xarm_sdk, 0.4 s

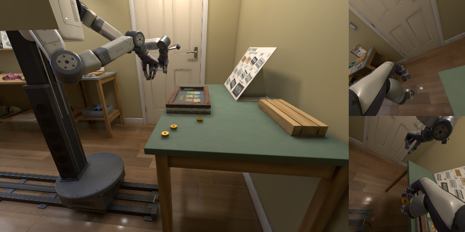R 491 -17 928, 0 0 -100, 54 84 0, 17, tips 15 28 125, 24 60 126, 5 60 125, -10 43 56, -22 41 51. L 584 301 914, 0 0 -100, 13 -99 0, 33, tips 15 -22 124, 24 -71 126, 6 -71 125, -10 -41 66, -21 -39 60. Base. Camera 579 -944 1078, 5 92 -40, 100 -6 -3
right.set_servo_cartesian([490.7, -16.6, 927.6, -179.8, 0.0, 147.0])
right.set_gripper_position(149)
right.move_thumb(15.2, 27.6, 124.9)
right.move_index(24.1, 59.5, 126.5)
right.move_middle(5.0, 59.5, 125.0)
right.move_ring(-9.8, 43.4, 55.7)
right.move_little(-21.7, 41.4, 51.1)
left.set_servo_cartesian([584.4, 301.3, 913.9, -179.9, -0.1, 7.6])
left.set_gripper_position(297)
left.move_thumb(14.7, -22.4, 124.5)
left.move_index(24.0, -70.9, 125.7)
left.move_middle(6.0, -70.8, 125.3)
left.move_ring(-9.9, -40.5, 66.4)
left.move_little(-21.3, -39.2, 59.9)
base.move(0.0, 0.0, 0.0)

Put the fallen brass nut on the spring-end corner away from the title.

right.set_servo_cartesian([491.7, -16.8, 927.3, -179.8, -0.1, 147.0])
right.set_gripper_position(20)
right.move_thumb(17.6, 50.3, 117.9)
right.move_index(21.3, 45.3, 121.4)
right.move_middle(5.7, 51.7, 121.8)
right.move_ring(-10.0, 43.6, 55.5)
right.move_little(-21.3, 41.4, 51.2)
left.set_servo_cartesian([585.5, 300.8, 913.5, -179.8, 0.0, 7.6])
left.move_thumb(14.8, -22.0, 124.6)
left.move_index(24.0, -70.7, 125.7)
left.move_ring(-9.9, -40.7, 66.5)
left.move_little(-21.0, -39.2, 59.9)
base.move(115.2, -23.0, -0.1)
